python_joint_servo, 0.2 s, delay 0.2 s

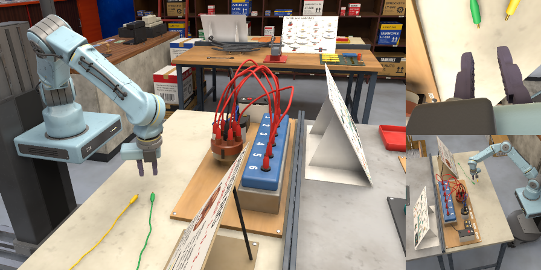R joints 49 51 34 84 -45 68 40, 564 -275 88, -4 9 -99, -93 -37 1, 26. Torso joints 437. Base. Camera 943 -998 575, -27 86 -43, 96 29 -3
arm.servo_j([0.861, 0.888, 0.589, 1.472, -0.777, 1.186, 0.691])
arm.gripper.move(0.026)
torso.move(0.437)
base.move(0.000, 0.000, 0.000)

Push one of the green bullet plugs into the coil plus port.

arm.servo_j([0.877, 1.131, 0.612, 1.087, -0.730, 1.775, 0.241])
